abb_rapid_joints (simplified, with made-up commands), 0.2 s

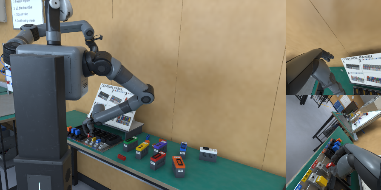R joints 23 56 -85 113 -10 -33 47, 378 -69 71, 17 -6 -98, 54 84 4, 7, tips 17 33 123, 24 58 124, 6 56 125, -13 42 57. L joints 107 40 -75 76 -102 81 -120, 605 -51 551, 0 0 -100, -100 0 0, 96, tips 17 13 122, 29 -106 123, 6 -107 125, -18 -107 121. Torso joints 814. Base. Camera -993 -452 694, 97 2 -24, 4 -100 4
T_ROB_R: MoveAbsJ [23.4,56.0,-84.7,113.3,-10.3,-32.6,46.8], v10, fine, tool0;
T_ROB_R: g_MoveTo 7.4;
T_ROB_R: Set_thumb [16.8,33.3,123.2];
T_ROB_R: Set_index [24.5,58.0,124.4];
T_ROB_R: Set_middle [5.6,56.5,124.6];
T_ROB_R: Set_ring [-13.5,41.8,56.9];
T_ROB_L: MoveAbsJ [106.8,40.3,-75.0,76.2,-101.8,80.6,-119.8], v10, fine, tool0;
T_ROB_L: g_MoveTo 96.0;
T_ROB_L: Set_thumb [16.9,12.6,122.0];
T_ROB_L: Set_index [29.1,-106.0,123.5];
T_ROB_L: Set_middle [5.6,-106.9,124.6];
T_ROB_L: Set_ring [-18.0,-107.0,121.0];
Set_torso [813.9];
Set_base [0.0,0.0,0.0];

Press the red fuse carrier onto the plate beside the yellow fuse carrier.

T_ROB_R: MoveAbsJ [23.2,55.7,-84.5,113.0,-10.6,-32.3,46.9], v10, fine, tool0;
T_ROB_R: g_MoveTo 0.0;
T_ROB_R: Set_thumb [21.0,66.8,106.9];
T_ROB_R: Set_index [23.5,40.1,116.5];
T_ROB_R: Set_middle [5.6,38.5,114.6];
T_ROB_R: Set_ring [-13.2,41.0,57.3];
